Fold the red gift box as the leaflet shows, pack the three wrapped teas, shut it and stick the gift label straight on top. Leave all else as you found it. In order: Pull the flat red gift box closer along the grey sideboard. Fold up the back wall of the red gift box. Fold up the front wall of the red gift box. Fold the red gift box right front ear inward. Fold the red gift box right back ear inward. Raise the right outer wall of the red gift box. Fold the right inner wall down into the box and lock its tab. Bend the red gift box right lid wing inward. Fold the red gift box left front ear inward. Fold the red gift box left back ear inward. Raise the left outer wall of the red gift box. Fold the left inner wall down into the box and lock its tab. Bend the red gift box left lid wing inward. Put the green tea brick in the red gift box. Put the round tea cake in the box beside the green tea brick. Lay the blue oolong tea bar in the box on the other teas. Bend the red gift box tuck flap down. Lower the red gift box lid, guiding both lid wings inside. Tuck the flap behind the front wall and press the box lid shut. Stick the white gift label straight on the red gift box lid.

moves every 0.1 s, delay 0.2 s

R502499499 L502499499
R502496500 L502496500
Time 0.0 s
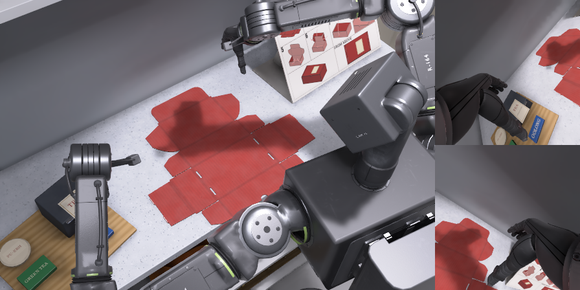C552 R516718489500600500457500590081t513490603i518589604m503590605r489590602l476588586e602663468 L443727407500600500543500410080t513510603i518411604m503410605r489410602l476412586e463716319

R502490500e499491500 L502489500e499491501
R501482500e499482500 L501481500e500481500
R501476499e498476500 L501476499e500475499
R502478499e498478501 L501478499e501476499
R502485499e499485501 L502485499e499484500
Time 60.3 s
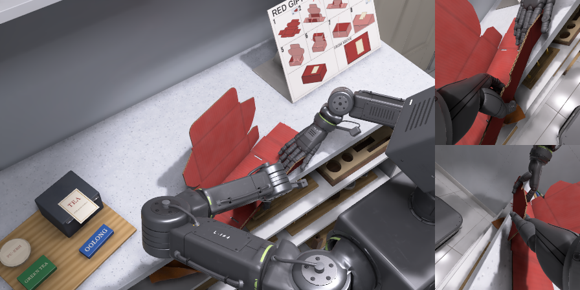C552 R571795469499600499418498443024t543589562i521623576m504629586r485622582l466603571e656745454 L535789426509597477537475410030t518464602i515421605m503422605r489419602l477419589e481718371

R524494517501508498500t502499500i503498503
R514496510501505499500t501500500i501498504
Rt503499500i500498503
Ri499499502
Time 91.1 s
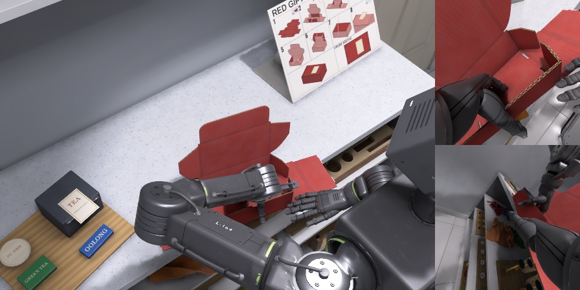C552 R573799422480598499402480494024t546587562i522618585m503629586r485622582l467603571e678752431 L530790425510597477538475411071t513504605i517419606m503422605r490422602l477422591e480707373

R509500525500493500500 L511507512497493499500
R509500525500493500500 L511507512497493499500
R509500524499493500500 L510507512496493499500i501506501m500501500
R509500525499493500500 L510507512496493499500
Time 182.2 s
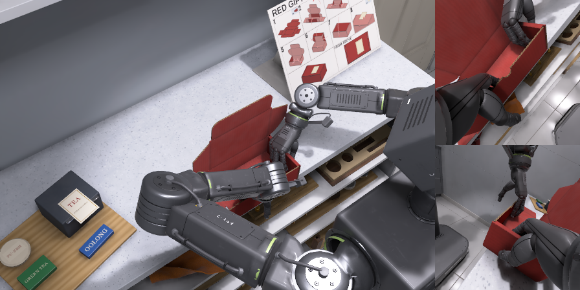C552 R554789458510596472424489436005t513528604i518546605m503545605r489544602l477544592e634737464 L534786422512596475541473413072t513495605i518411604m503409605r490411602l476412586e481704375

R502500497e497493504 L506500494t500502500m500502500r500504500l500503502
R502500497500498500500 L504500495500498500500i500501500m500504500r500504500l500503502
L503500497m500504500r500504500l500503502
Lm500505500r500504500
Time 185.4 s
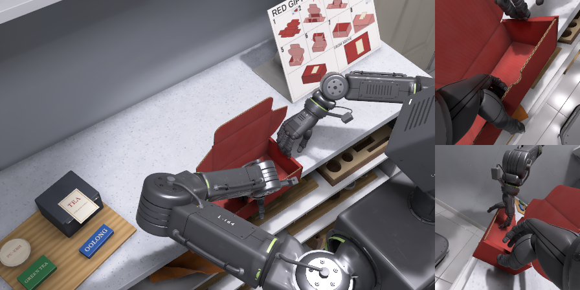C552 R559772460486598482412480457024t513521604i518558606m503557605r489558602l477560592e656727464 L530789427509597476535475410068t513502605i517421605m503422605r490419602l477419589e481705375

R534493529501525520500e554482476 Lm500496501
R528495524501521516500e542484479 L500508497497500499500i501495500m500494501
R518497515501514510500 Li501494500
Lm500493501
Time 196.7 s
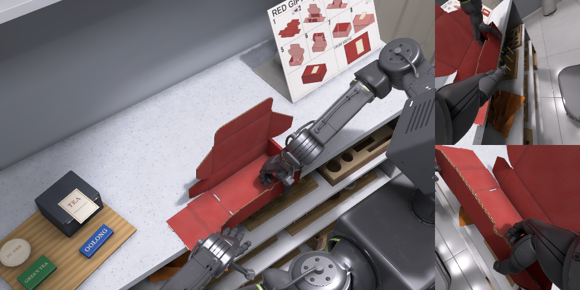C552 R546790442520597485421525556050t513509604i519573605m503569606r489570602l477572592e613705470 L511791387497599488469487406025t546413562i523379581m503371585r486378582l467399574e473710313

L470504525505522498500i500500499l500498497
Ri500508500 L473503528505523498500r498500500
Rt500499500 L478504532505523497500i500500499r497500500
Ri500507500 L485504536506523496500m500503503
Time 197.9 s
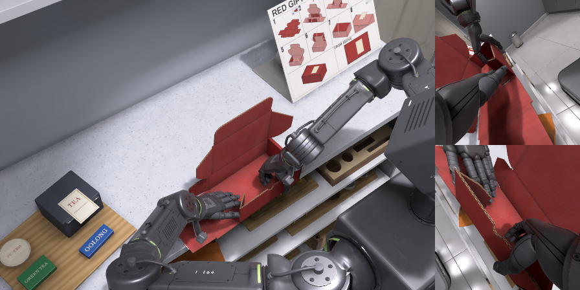C552 R545790442520597485421525556051t513508604i518571605m503571605r489570602l477572592e613705470 L504795417503600503425504434028t550415563i522380582m503370584r485378582l467398574e471715341

Rm500503501 L495499494499498501500i501499498
Rt500503500i501501500m500501500r500498500l500499500 L485498486498497502500
Rt501511499i500495500m500497500r500495500l500495500 L474496479498496503500i501500500
Rt501521497i500488499m500494499 L465495475498495502500
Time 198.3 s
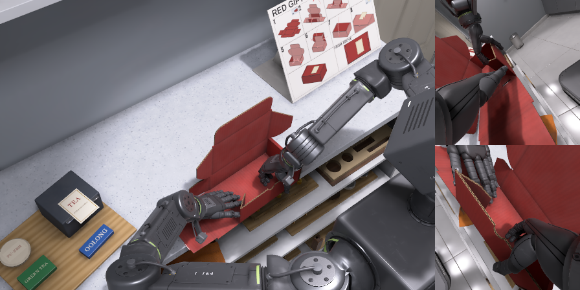C552 R546790442519597485421525556052t513507605i518572605m504572605r489570602l477572592e613705470 L503795416503600503425504434024t547413562i522380582m504372586r485378582l467398574e471715339

Rt502526495i500485499m500492499 L456494473499494502500t501500500i501499498l499498497e499491467
Rt501515498i500489500m500496500 L449493475498492502500i500498497e500492471
Rt500503500i500498500m500501500 L442493482498492502500e500492480
Rt499497501i500505501m500504501 L440493493497493503500t499500500i500499498
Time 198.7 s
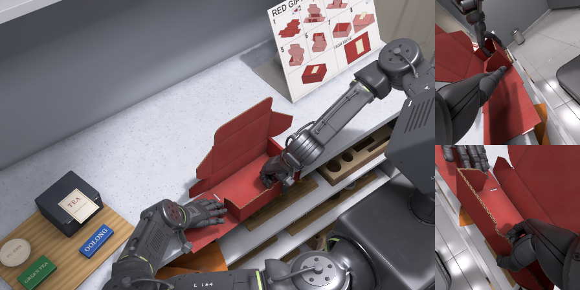C552 R546791441521597485421526556028t514522603i518560604m504564604r489565602l477567592e613706470 L490793407501600501430502429024t547413562i523380583m504372586r485378582l467398573e471712329

Rt499495501i500507501 L444493513496495504500i500498498
Rt499494501i500508501m500505501 L450492531494497505500i500498497
Rt500495501i500509501m500506502 L456492545493499506500
Rt500496501 L464492551493500506500
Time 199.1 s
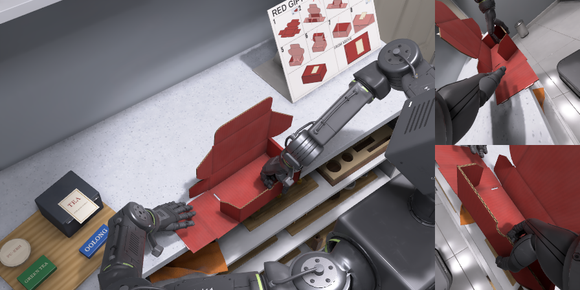C552 R546791441522596484421527556034t513515604i518559604m504564603r489565602l477567592e612706470 L472791408498600497434497425024t546413562i522380582m504372586r485378582l467398573e470712330

Ri500510501 L486496549495503505500i500499498e507502556
Rt500499500 L508501543497505504500e508502547
Rm500507502 L526505533499507502500e507501534
Rt500499500 L534507521500507501500
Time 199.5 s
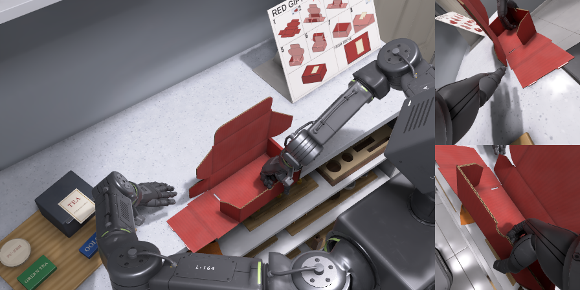C552 R546791441522596484421527556040t513509605i518559604m504564603r489565602l477567592e612706470 L464789423493599491433489426023t546413562i522381584m504372586r485378582l466398573e472713348

Ri500511502 L533506500502505499500
L531506481504503497500
L531506471506502494500
L534507470507502493500
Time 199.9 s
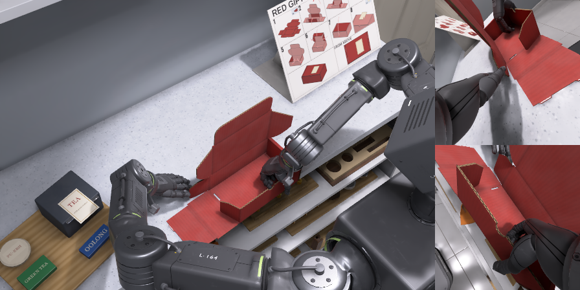C552 R546791441522596484421527556041t513508605i518559604m504564603r489565602l477567592e612706470 L474791426493599493429490431023t546413562i522381584m504372586r485378582l466397573e472713350

Ri500511501 L539507474506502493500l500499499
L538506477505501494500i503498497e498501474
L529504484i504498496l500499498
Ll500498498
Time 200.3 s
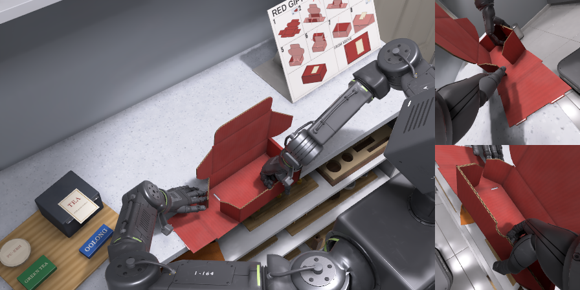C552 R546791441522596484421527556041t513508605i518559604m504564603r489565602l477567592e612706470 L486793417499600500427500431023t546413562i520381584m503372586r485378582l466397572e471714338

Li501498497
Li500498497l500499499
Li499500499m502499499l500499498
hold
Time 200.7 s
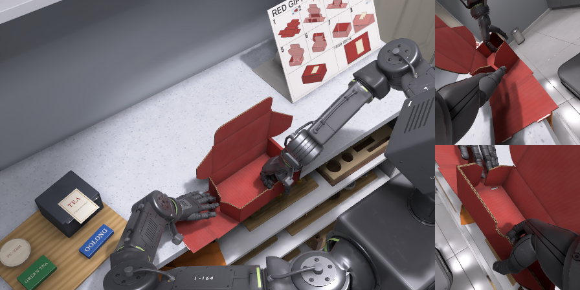C552 R546791441522596484421527556041t513508605i518559604m504564603r489565602l477567592e612706470 L489794415501600501427502431023t546413562i523382584m503372587r485378582l467396571e471714336

L502500497500502500500m502498499
L503500491500505500500i500499499m502498498l500499499
L503501488500506500500i500497496
Lm502498497
L506501500m501499498l499499499
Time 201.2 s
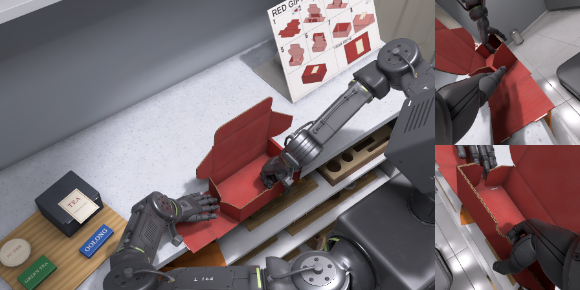C552 R546791441522596484421527556041t513508605i518559604m504564603r489565602l477567592e612706470 L490794412501600501425502434023t546413562i522382585m504371586r485378582l467396571e471714335

L514502509
L521503516
L526503518500499500500
L527503518m499500500
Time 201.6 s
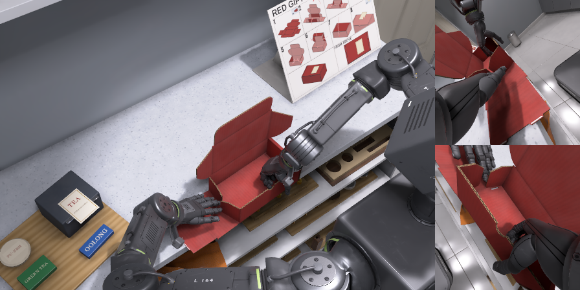C552 R546791441522596484421527556041t513508605i518559604m504564603r489565602l477567592e612706470 L493794414502600501424502435023t546413562i522382585m505371584r485378582l466396570e471715336

L528502518500498500500i501497496e502499522
L528502518500498500500
L528502518500498500500i501497495m499500501
L523501514500498500500i501496495
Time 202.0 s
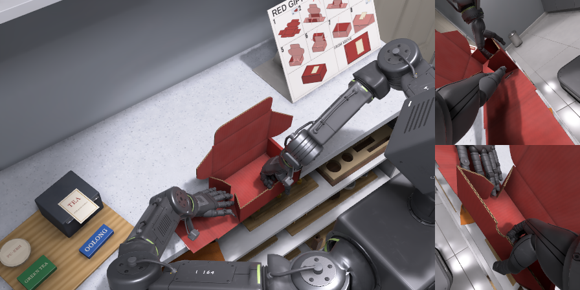C552 R546791441522596484421527556041t513508605i518559604m504564603r489565602l477567592e612706470 L502795419502600501425502434023t546413562i522382585m504371585r486379583l466396570e471715343

L515500509
L507500504t499500500i500500499m500501501
hold
hold
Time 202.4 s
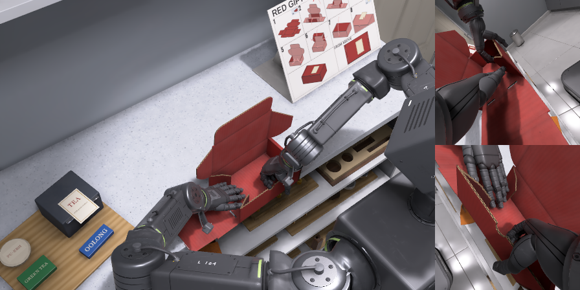C552 R546791441522596484421527556041t513508605i518559604m504564603r489565602l477567592e612706470 L507796423502600501426502433024t545412562i523381583m503371586r485379582l466396571e472714347

Lt502500500i500500499l500501500
Li500497496l500501501
Lt502500500l500500499
Lt503501500l500501500
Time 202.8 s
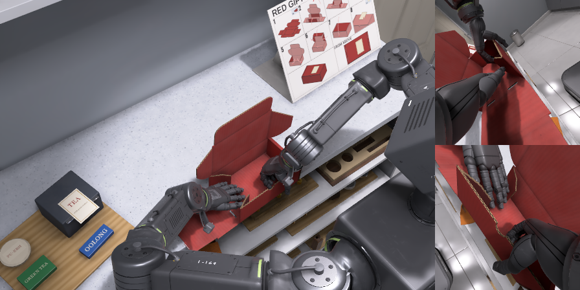C552 R546791441522596484421527556041t513508605i518559604m504564603r489565602l477567592e612706470 L507796423502600501426502433022t544412563i522384586m504371586r485379582l467397571e472715347

hold
Lt503501500l500502501
Lt504501500
Ll499500500
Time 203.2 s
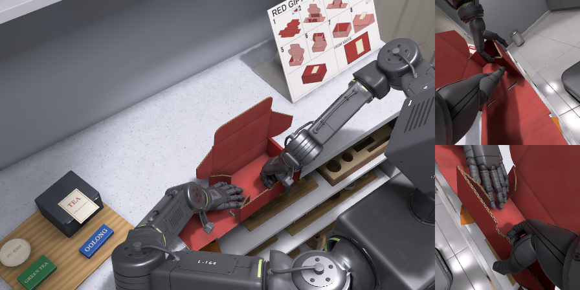C552 R546791441522596484421527556041t513508605i518559604m504564603r489565602l477567592e612706470 L507796423502600501426502433023t545412563i522382585m504371586r485379582l467398572e472715347

Lt504502500
Ll499500500
Ll499499500
Lt502501500
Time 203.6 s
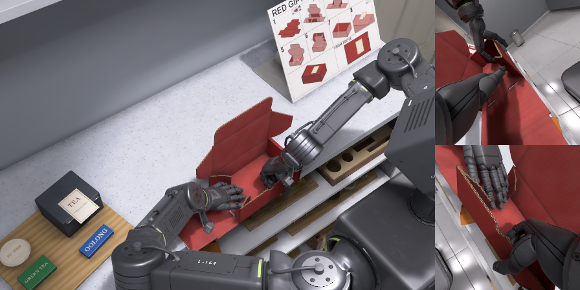C552 R546791441522596484421527556041t513508605i518559604m504564603r489565602l477567592e612706470 L507796423502600501426502433023t547413562i522382585m504371586r485379582l467398572e472715347

Lt502501500
L493499496t503501500l499500500
L482498488t501500500
L474497482l499499499
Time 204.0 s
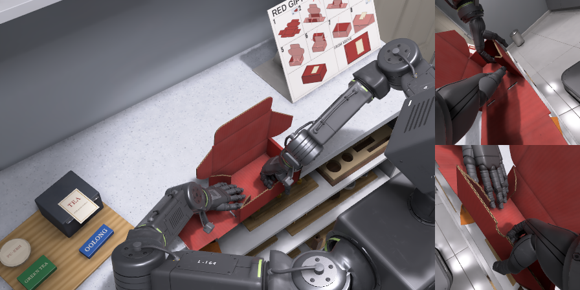C552 R546791441522596484421527556041t513508605i518559604m504564603r489565602l477567592e612706470 L507796423502600501426502433024t547413563i522382585m504371586r485379582l467398572e472715347

L474497482t502500499
L478497484t500499500e498498482
L481497487t499499500e498496486
L483498488l501500500
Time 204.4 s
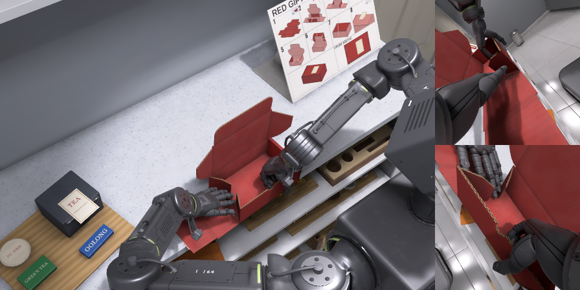C552 R546791441522596484421527556041t513508605i518559604m504564603r489565602l477567592e612706470 L499795417502600502426502433024t549413562i522382585m504371586r486379582l466397571e471715340

L485498489
L485498489t499500500
L486498490
L484497486500495500500
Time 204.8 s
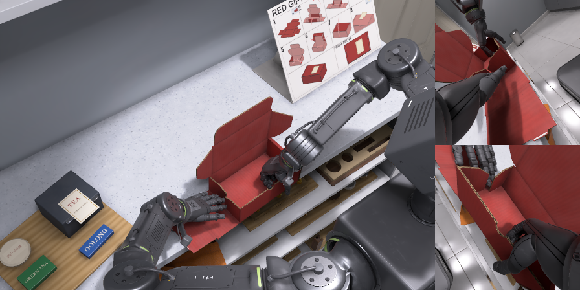C552 R546791441522596484421527556041t513508605i518559604m504564603r489565602l477567592e612706470 L494794413502600502426502433023t547413562i522382584m504371586r485379582l467397571e471714335

L484495480500489500500
L486494480500487500500
L491496486
hold
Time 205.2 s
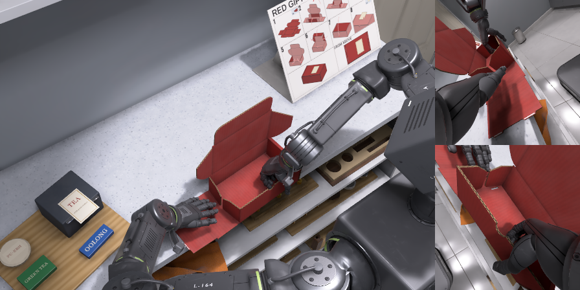C552 R546791441522596484421527556041t513508605i518559604m504564603r489565602l477567592e612706470 L488793407502600502432502426024t547413562i522382584m504371586r485379582l467397571e471712328

hold
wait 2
Li500498497
Le503512494
Le505520490
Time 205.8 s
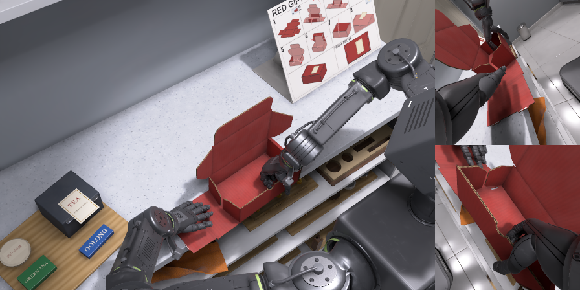C552 R546791441522596484421527556041t513508605i518560604m504564603r489565602l477567592e612706470 L487792406502600502435502424024t547413562i522381584m504371586r485379582l467397571e471712326

Le507526487
Le508527488
Le509528489
Le510528490
